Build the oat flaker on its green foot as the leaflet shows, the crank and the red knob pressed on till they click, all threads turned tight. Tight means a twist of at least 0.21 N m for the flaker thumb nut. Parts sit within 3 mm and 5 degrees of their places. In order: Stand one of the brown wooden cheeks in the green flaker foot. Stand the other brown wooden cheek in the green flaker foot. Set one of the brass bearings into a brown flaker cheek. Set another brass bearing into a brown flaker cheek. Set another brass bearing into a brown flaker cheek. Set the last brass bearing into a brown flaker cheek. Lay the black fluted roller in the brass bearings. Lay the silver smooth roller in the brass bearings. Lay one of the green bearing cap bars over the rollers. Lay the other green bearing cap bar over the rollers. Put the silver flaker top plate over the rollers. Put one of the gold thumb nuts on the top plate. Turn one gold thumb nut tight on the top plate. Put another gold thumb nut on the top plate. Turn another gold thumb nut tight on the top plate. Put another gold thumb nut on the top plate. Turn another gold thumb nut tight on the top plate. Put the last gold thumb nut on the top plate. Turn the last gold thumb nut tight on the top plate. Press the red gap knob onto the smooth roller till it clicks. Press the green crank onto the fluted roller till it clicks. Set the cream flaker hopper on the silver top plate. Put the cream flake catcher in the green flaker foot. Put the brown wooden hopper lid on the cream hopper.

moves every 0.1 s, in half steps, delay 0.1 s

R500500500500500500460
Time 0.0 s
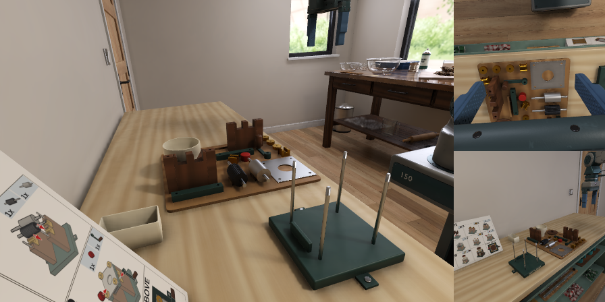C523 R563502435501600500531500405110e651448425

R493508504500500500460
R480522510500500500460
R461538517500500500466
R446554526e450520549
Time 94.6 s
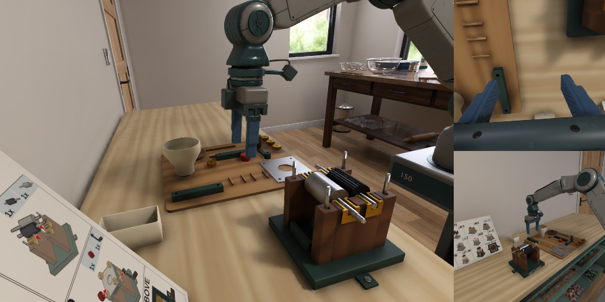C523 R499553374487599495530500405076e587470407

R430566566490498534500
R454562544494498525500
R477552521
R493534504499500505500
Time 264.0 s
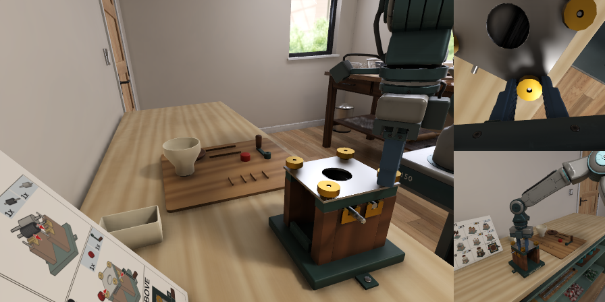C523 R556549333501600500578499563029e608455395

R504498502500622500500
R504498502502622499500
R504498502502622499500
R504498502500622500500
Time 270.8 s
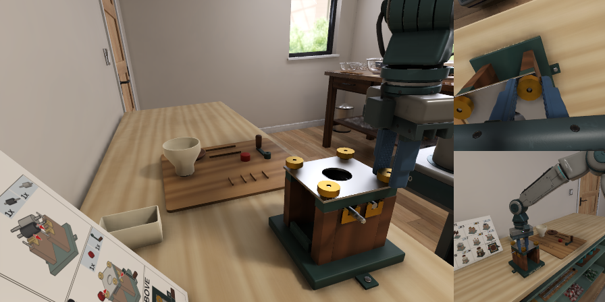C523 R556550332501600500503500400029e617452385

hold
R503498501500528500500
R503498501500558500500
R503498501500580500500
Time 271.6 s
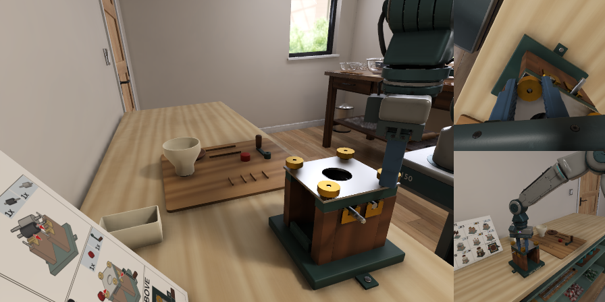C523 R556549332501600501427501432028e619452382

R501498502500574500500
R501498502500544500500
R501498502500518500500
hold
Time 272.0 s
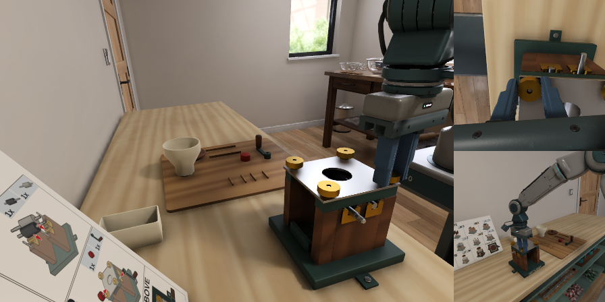C523 R556549332501600500409501459027e619452381

hold
R502498503500504500520
hold
hold
hold
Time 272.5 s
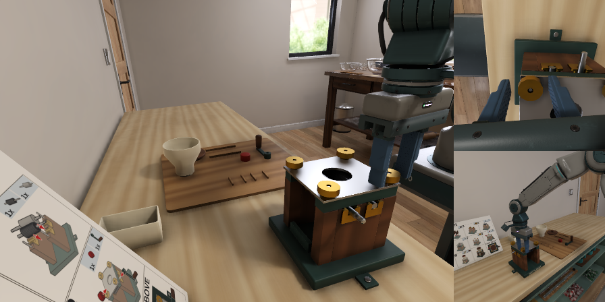C523 R557549332501600500408501460047e620452381

R498490501
R497468507
R485454530503500501500
R468450566507498503500
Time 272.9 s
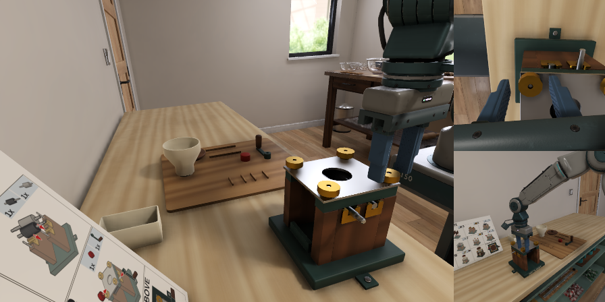C523 R556545333501600501408501460047e621451382

R452462599510498505500
R445478617514496508500
R441498622518496510500
R441516622521494511500
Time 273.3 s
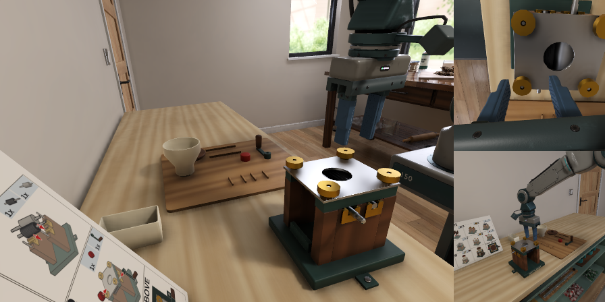C523 R546538354496600509409500458047e622450387

R442534621522494513500e478506518
R443546619524494513500
R444554616524494513500
R444560613525492515500
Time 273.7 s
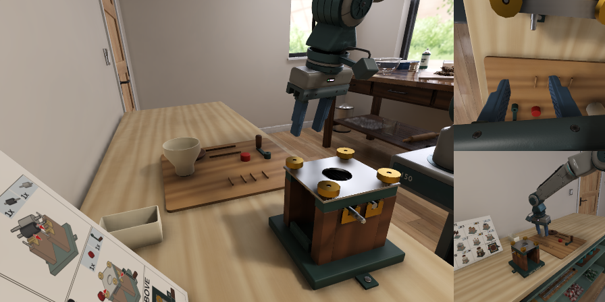C523 R533546380487596524411499455047e617451390

R444560613527492514500
R446560612527492514500
R447560609526494512500
R449558605524494513500
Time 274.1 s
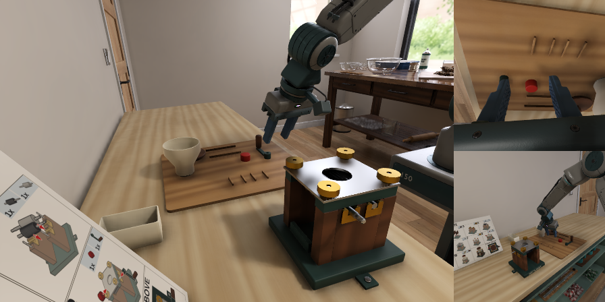C523 R522558404476588540414500450047e606456389

R455548588521494511500
R467534562517496509500
R481518535510498505500
R492506514
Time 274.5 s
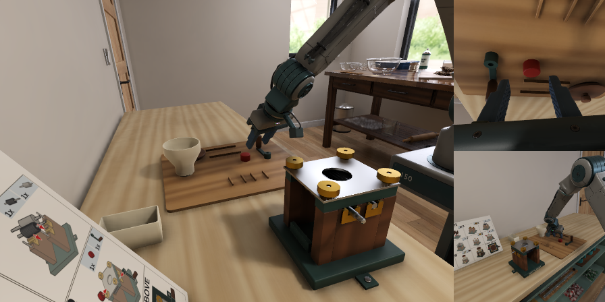C523 R513567420469580551415501447047e598462387

hold
R500500500
hold
hold
R490520511
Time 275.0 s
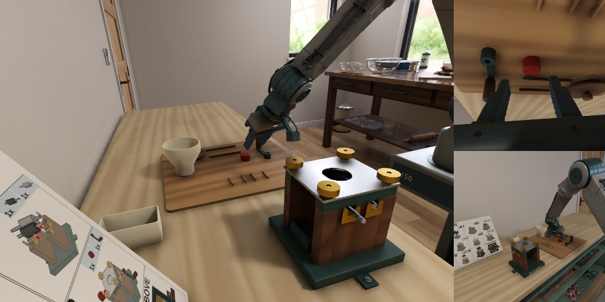C523 R513567421468580552415501447047e598462387

R479540524501500502500
R474554534
R476554533
R480542529
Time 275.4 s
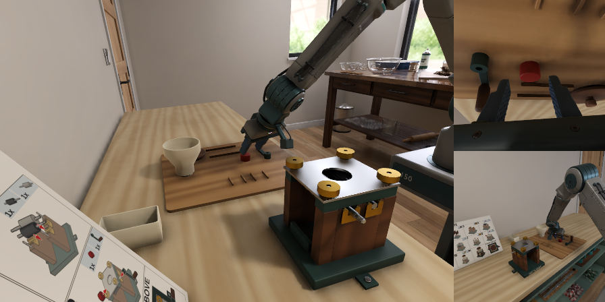C523 R509576426468579552415501447047e589469386

R486530520e476520510
R495514510
R499504503
hold
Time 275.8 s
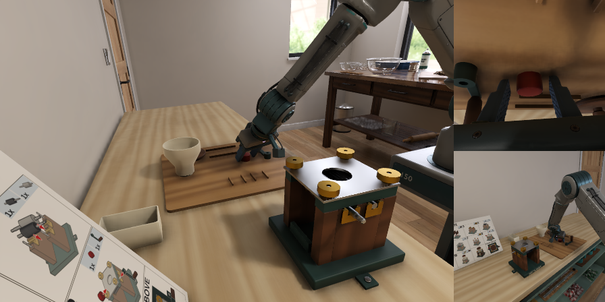C523 R506581430468579552415501447047e586471388

hold
R500500500500500500473
hold
hold
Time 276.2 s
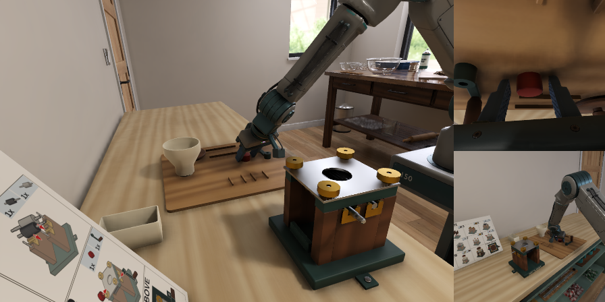C523 R506581430468579552415501447031e586471388

hold
R500496500
R501478497500498500500
R504454491
R513430464504492500500
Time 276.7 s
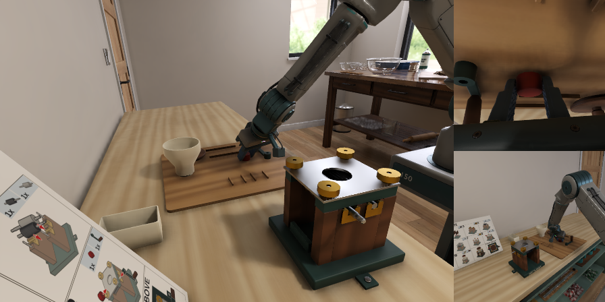C523 R506578429467579552416501446030e589469388

R522414433508486498500
R528408411511482496500
R529408405513480494500
R531412404515478493500
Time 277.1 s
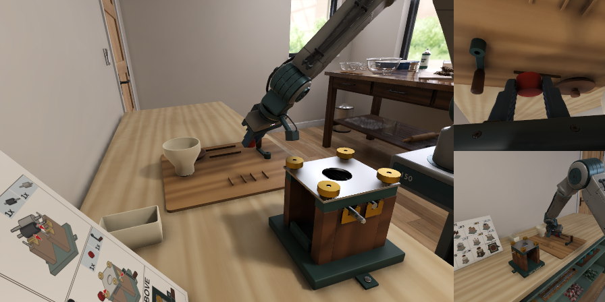C523 R511561415463577553422506438030e603459385

R531416400517474494500
R532426394524468493500
R534438386529462490500
R535454381537456487500
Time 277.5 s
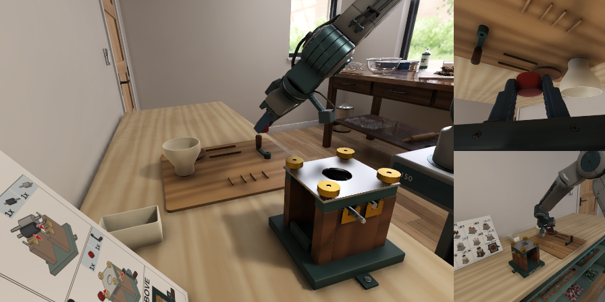C523 R518544393456571555438519424030e616453381

R536468378543452486500
R535482381549452484500
R534488382552452482500
R535490383555454483500
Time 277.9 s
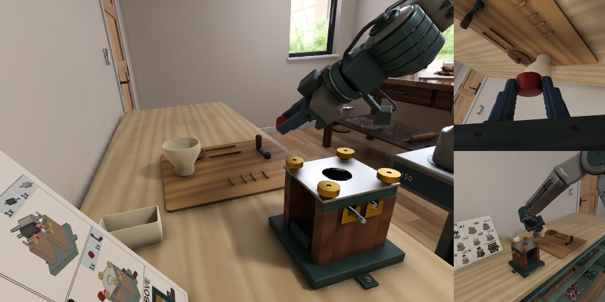C523 R526538368443558558469550419030e620453373

R535490383557458482500
R535490383560462483500e489528439
R534490382561464482500
R535492383563468481500
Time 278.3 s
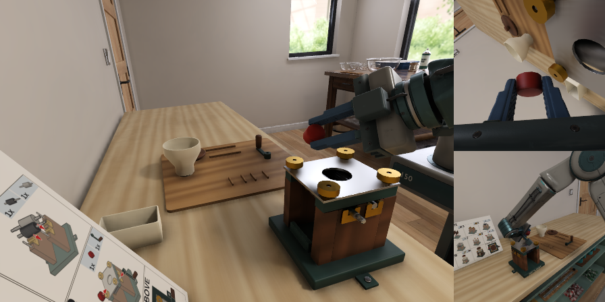C523 R534535343431541560500583444030e619459360

R537496384564472482500
R534518386564476482500
R533544396560480483500
R523578423546486486500
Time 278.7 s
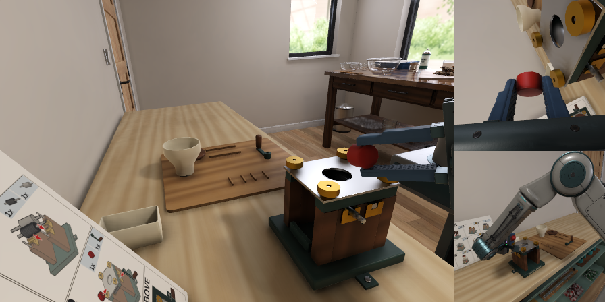C523 R542537319424522561519597488030e618471342

R514596454528490492500
R505586481512496497500
R501562495504498500500
R500532500
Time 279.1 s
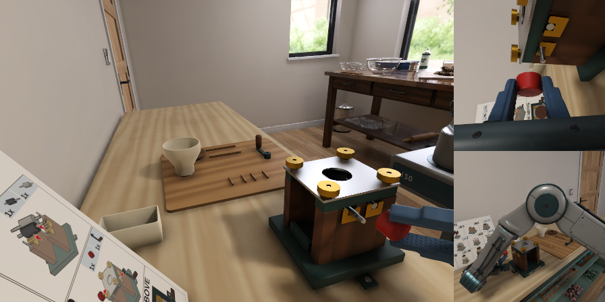C523 R545554309421514560524597508030e615483331

hold
hold
hold
R495500515
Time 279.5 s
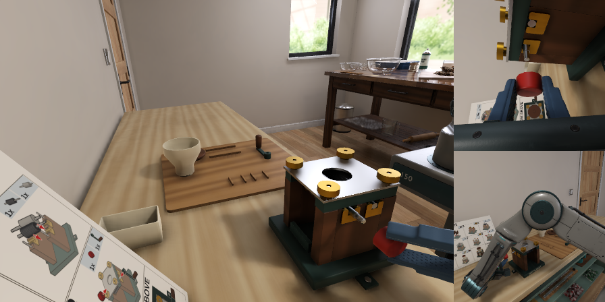C523 R545557309421514560524597508030e615484331

R488500531
R487498536
R490498530499500498500
R492500521
